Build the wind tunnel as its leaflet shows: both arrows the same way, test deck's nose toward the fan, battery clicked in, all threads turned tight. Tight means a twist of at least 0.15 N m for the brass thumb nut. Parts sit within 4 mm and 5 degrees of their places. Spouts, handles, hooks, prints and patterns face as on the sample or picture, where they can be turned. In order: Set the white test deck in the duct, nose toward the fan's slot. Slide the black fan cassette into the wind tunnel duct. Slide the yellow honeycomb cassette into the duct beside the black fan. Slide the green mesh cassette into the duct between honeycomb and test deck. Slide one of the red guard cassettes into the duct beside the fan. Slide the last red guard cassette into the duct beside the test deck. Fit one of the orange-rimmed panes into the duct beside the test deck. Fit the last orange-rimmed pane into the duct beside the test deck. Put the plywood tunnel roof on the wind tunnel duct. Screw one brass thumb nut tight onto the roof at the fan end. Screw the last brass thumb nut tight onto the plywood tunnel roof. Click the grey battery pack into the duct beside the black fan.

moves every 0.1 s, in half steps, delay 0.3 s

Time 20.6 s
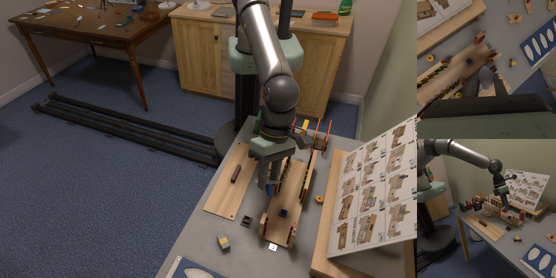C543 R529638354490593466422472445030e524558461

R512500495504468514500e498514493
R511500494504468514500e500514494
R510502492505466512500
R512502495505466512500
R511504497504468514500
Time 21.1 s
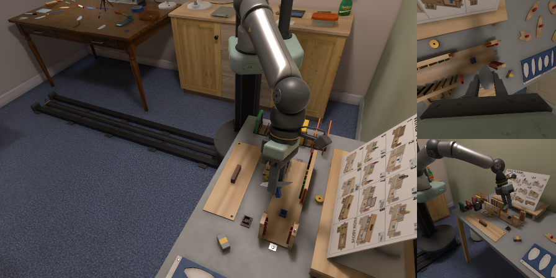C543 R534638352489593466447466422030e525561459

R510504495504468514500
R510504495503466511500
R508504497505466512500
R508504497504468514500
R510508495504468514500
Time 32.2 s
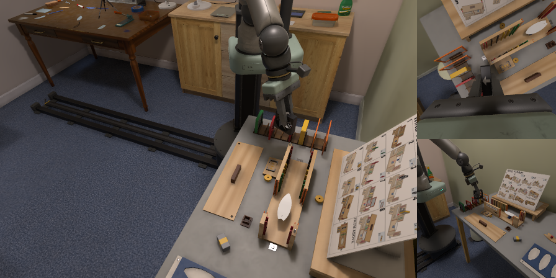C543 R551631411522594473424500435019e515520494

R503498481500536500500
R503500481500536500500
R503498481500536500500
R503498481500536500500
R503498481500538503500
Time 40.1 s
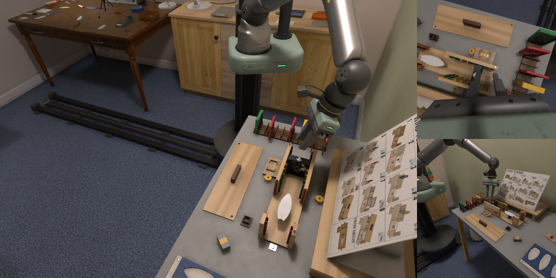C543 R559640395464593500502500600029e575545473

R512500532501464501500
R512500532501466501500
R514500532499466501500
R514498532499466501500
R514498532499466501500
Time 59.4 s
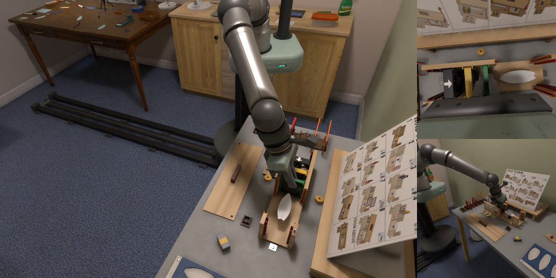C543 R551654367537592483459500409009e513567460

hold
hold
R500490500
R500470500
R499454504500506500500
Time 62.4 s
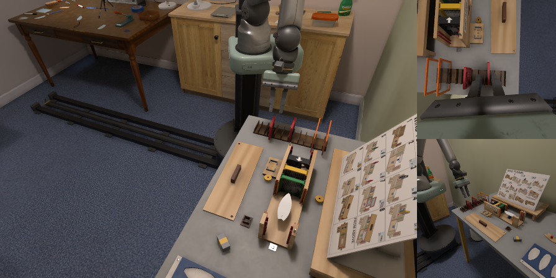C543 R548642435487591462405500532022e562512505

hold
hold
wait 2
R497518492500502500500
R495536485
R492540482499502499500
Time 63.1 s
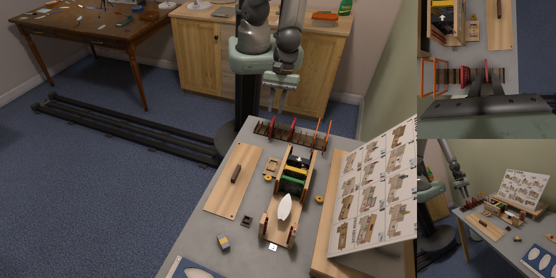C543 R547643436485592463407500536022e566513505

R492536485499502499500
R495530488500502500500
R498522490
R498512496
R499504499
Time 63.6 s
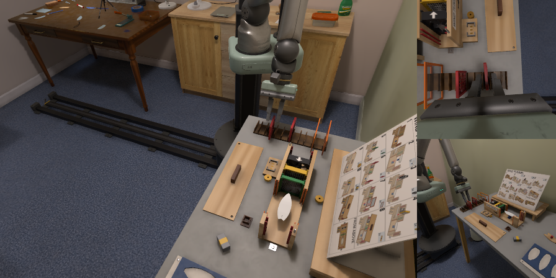C543 R546651433485591463407500537022e566518496

hold
R500500500500500500485
hold
hold
R500500500500500500497
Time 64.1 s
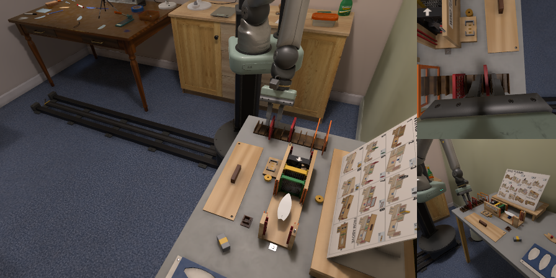C543 R545655431485592463407500538022e566520493

hold
hold
R500500500500500500507
hold
hold
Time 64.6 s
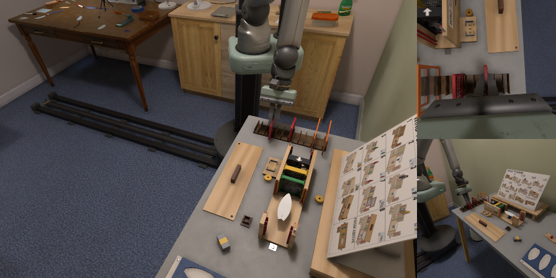C543 R545655431485591463407500538005e566521493

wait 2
R500480500
R500460500
R499440501
R500428500500498500500
R503428497500492500500
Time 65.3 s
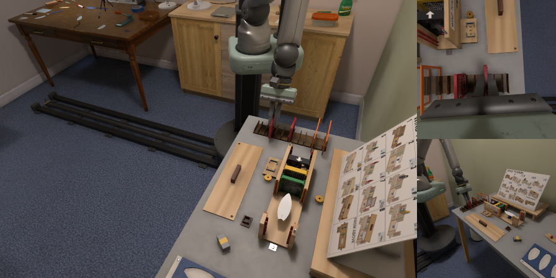C543 R545652431485591463407500538006e566519494

R504440493500482500500
R506460487500474500500
R509474478500468500500
R513484471500466500500
R515488468500466500500
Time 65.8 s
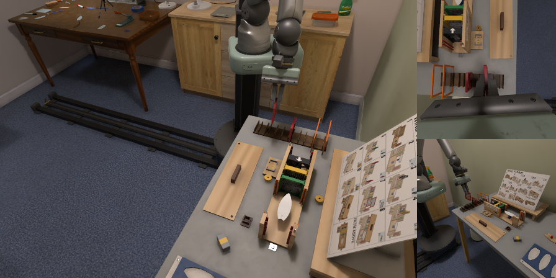C543 R546634430489591461404500528006e560510508

R517492464500464500500
R517498464500464500500
R517500464499466499500
R517500467499466499500
R514500467500464500500
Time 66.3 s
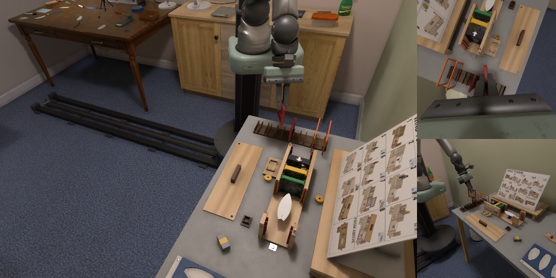C543 R550630422501592460400499495006e547509506

R515500468501464499500
R515500468501466499500
R514500470500466500500
R515500468500466500500
R517500464499466499500
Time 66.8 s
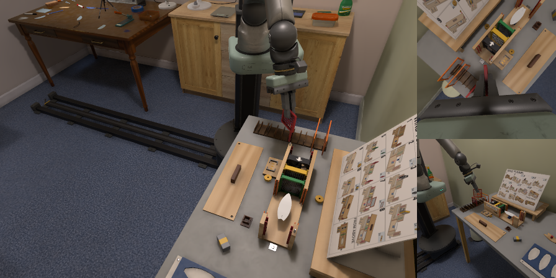C543 R554631412515592463408500462006e534513498

R518502459499464499500
R518502459500464500500
R515504462500466500500
R515508465500466500500
R513510471500466500500
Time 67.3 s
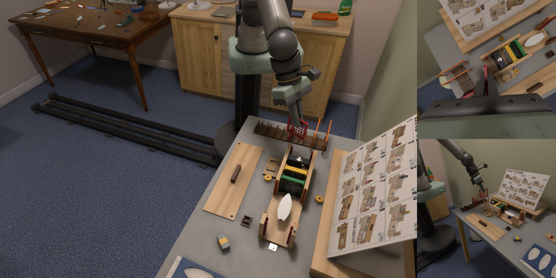C543 R559631401528592471428500430006e523522487

R512512478499468499500
R508512488499474499500
R505512494500482500500
R501510499500488500500
R500506500500492500500
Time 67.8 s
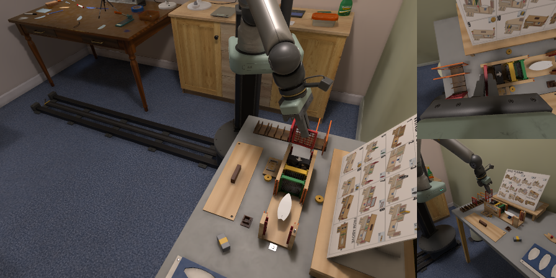C543 R562633394536591480451500413006e518531480

hold
hold
hold
hold
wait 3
R500510500
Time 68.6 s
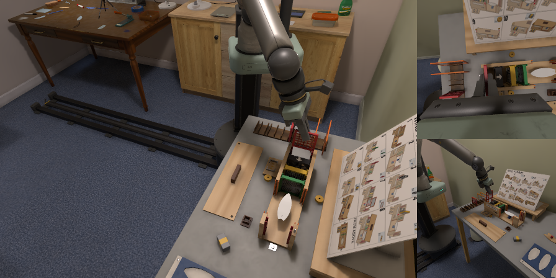C543 R563635394537591483458500409006e516535477

R499522501
R499532501
R501536501
R500548500
R500554500
R500548500
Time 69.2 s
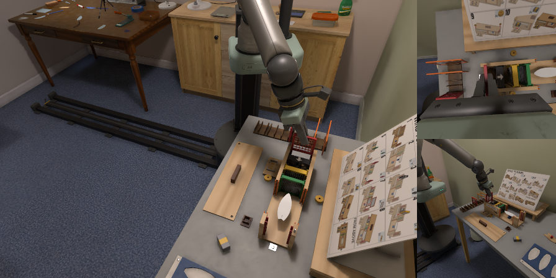C543 R563641394537591483458500409006e515538475

R500534500
R500524500
R500518500
hold
hold
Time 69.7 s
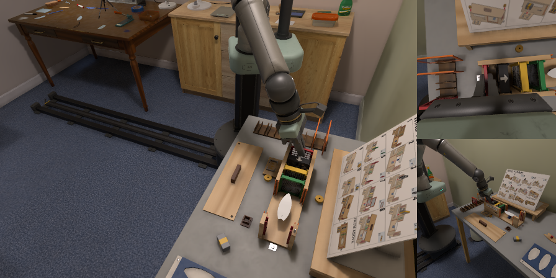C543 R563652394537591483458500409006e515543471

hold
R500500500500500500510
R500500500500500500509
hold
hold
R500492500
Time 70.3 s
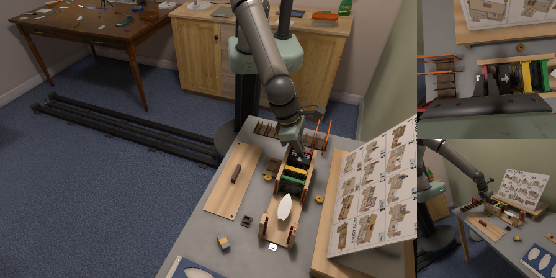C543 R563654394537591483458500409016e515544470

R500474500
R499454507498500496500
R497440519497500489500
R489444542492500482540
R482464567489500476540
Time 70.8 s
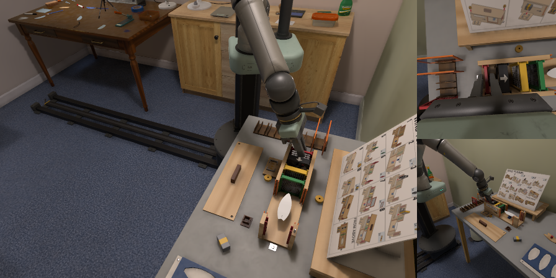C543 R563648395538591483458500409015e514541473

R477484585489500474540
R476494592487500472526
R476498592487498472500
R478498590489498474500
R483504579490500478500
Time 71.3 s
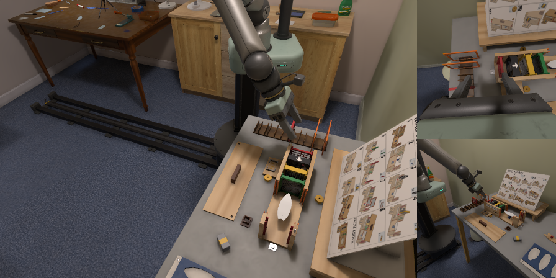C543 R559640411554580475458500409080e497536486

R492512560492500482500
R499518537495500485500
R504518517497500492500
R504512504498498496500
R503506500
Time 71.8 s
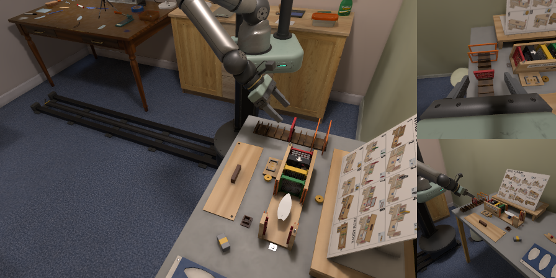C543 R554641432569564468458499409081e468548506

hold
hold
hold
hold
R512512492
R526524486
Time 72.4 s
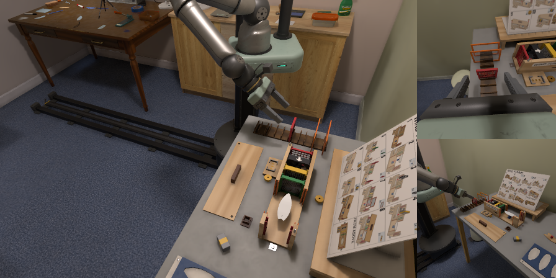C543 R555643433572562468459500409081e464554507

R532526486
R528522487
R522520490
R518516492
R511508497
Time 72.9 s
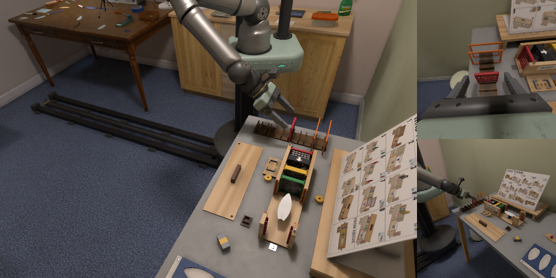C543 R560648430572562468459500409081e465557501

hold
hold
R500500500500500500480
hold
hold
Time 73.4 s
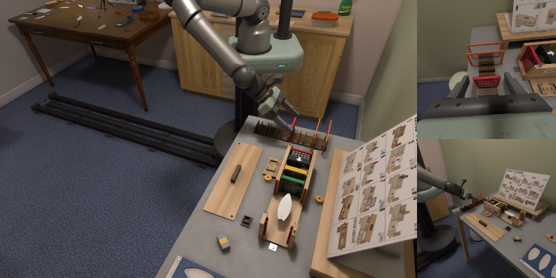C543 R563651429572562468459500409081e467560496

hold
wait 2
R500480500
R500458500
R500438500
R497426497500502500500
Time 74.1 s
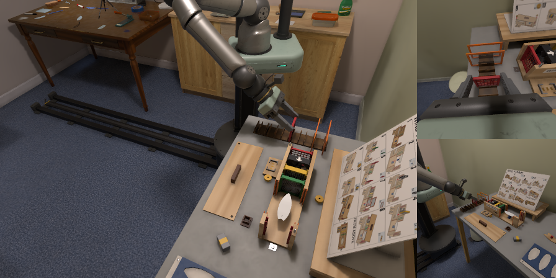C543 R563650429572562468459500409063e467560496

R497422489500510500500
R494428473500520500500
R487452445501528499500
R479476419501532499500
R476492411500534500500
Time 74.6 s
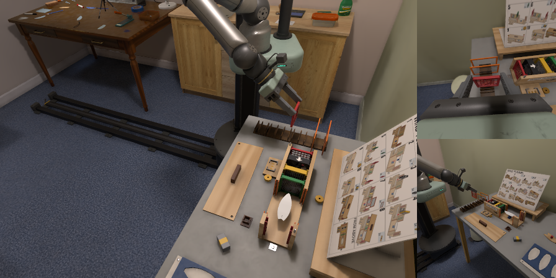C543 R563631427569562464454500411063e471546503

R476498413499536501500
R476500416499536501500
R478500420500536500500
R476500425500536500500
R478500426500536500500
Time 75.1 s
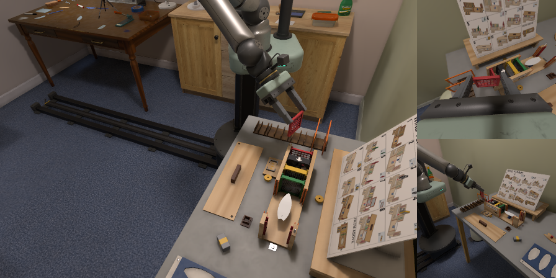C543 R557626405554562444428500430063e480538499

R478500429499536501500
R478502429499538501500e560490463
R477502430500538500500
R477502430500536500500
R477500430499536501500
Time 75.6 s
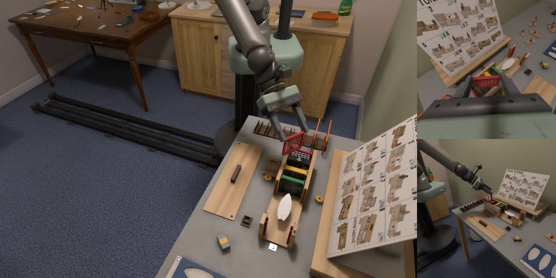C543 R551626384532562428409500459063e495534489

R477502430501536501500
R477500430501536501500
R476500428500536500500e597516461
R475502426499536501500e596528460
R476500425499536501500e576544458
